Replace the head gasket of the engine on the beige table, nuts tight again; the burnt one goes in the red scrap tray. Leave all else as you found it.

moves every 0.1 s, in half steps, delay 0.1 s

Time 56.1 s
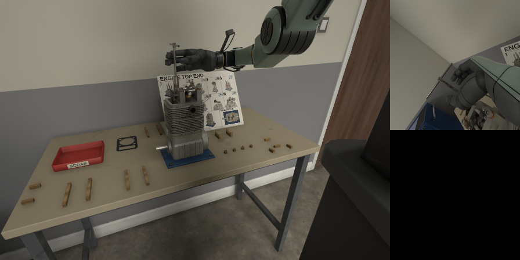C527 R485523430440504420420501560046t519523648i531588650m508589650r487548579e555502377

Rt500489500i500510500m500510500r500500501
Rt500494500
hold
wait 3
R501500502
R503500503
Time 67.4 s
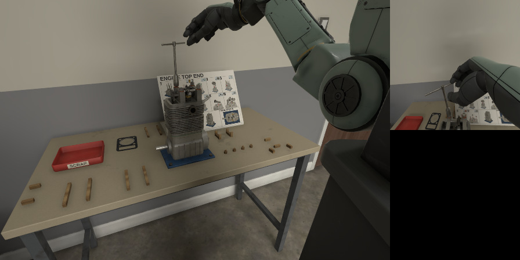C527 R499507426419557512493471595023t519535648i531577650m508578650r487549580e563521314

R503554501478512555500t500499500r499500500
R498548501482510549500t500501500r499500500
R497542499482510545500t500504499i499498499m500498499r500500499
R489536500484508538500t500500501i499500500m500500501r501500500
R475528502490506526500t500500501i500500501m500501500
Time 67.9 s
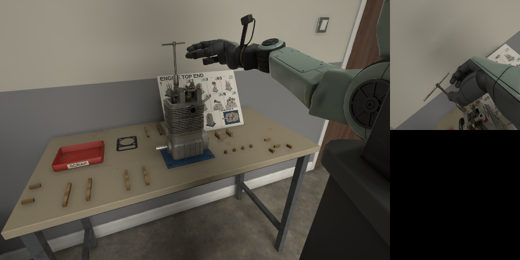C527 R499519426402512514513493599020t519537648i531575650m508575650r486549579e565520304

R461518506495504513500i501501501r500500501
R453510507
R455506507
R465504504
R477502503m500499500
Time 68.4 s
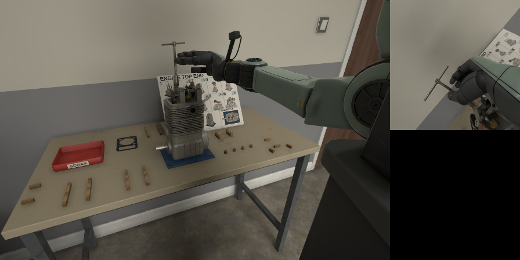C527 R489523428401500517517500599020t519537649i531576650m508576650r486549580e566520307

R489500500
Rt500500499
hold
hold
R503500501t500504500i500496499m500497500
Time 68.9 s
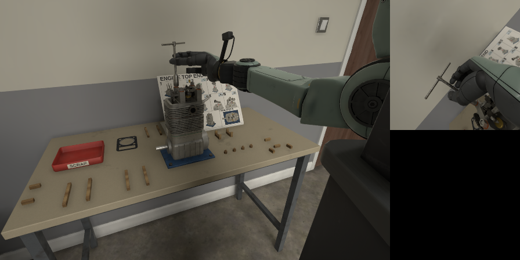C527 R486523428401500517517499599020t519537648i531576650m508575650r486549580e566521308

R504500500i500494499m500496500
R504500500i500494500m500495500
Rt500504500i500496500m500495500
Rt500504500i500496500m500495500
Rt500504500i500495500m500495500
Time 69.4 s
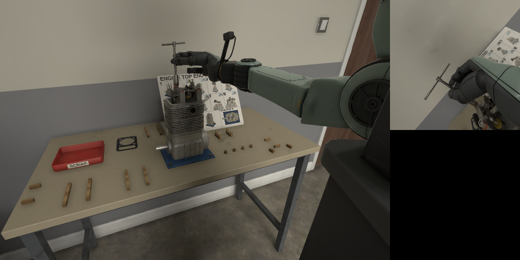C527 R486523428401500517517500599008t520542649i531569650m508569650r486549580e566521308

Rt500504500i499495500m500495500
Rt500501500i499500500m500499500
Rt500506498i499499499m500499499r500500498
Rt501508497m500498498r500500496
Rt501508498i500496499m500496498
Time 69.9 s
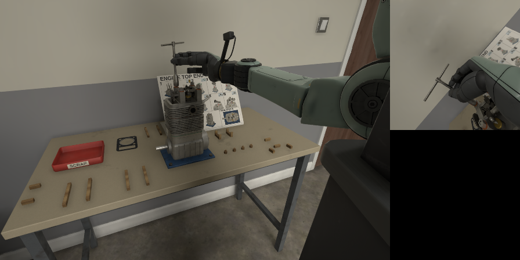C527 R486523428401500517517499599005t520543649i531567650m508567650r486549579e566521308

Rr500500496
Rm499495498r500500497
Rt500507498r500500497
Rr500501497
hold
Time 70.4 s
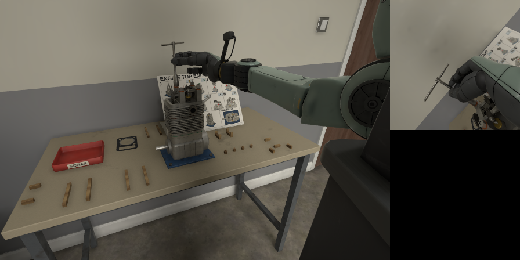C527 R486523428401500517517500599004t520544649i531566650m508567650r487549574e566521308

Rr500501497
Rt500505499i499497499m500497499
Rt500502500i500499500m500499500r500500501
Rt500499500i500501500m500501500
hold
Ri500501500m500501500
Rt500499500i500501500m500501500
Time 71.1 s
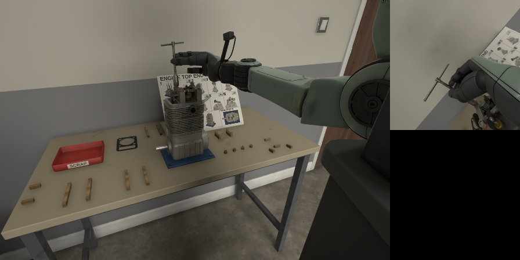C527 R486523428401500517517500599007t519542649i531568650m508568650r486550572e566521308

Rt500497500i500503500m500503500
Rt500495500i500506500m500505500r500499502
Rt500497500r500499505
Rt500499500r500499506
Ri499500500
Rr500500503
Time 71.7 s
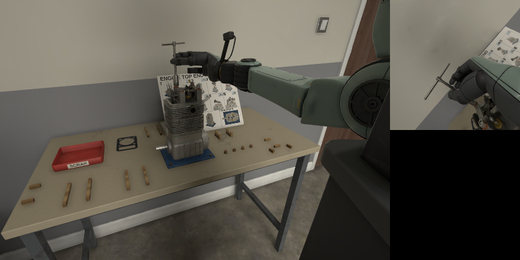C527 R486523428401500517517500599016t519538649i531574650m508573650r487548577e566521308

hold
hold
R497500499t500505500i500495500m500495500
R496498500t500507500i500494500m500494500
Ri500493499m500494499
Rt500506499i500493499m500494499
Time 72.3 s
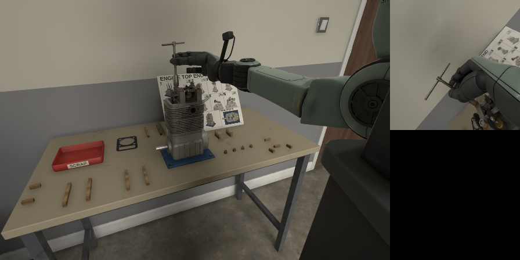C527 R486523428401500517517500599006t519543649i531568651m508569651r486548579e566521308

R500500500t500503499i500498499m500498499
Rt501507498i499498499m500498499r500500498
Rt501509497i499498499m500498498r500500496
Ri499496499m500497499
Rr500500496
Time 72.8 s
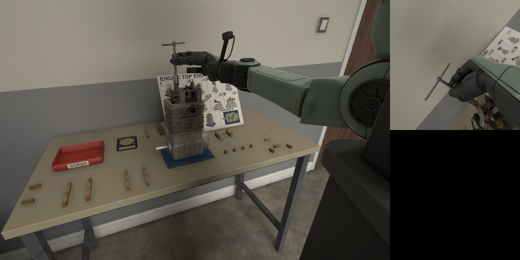C527 R486523428401500517517500599004t519544649i530567650m508567650r486549577e566521308

Rm500496498r500500497
Rt501509498i499495498m499495498r500500497
R500496500t501514496i499493497m499493497r500501497
R500490500t502516495i499492497m499492497r500501497
R500484500t502517494r500501497
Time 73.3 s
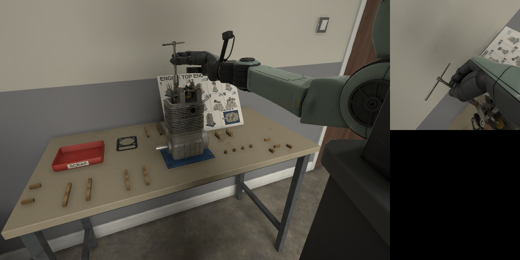C527 R486523428401500517517500599002t519545649i531566650m508567650r486549572e566521308

R500480500r500501497
R500478500498498501500i498492497r500501498
R500478504498494501500
R502484514495482498500r500501499
R501492523489470496500
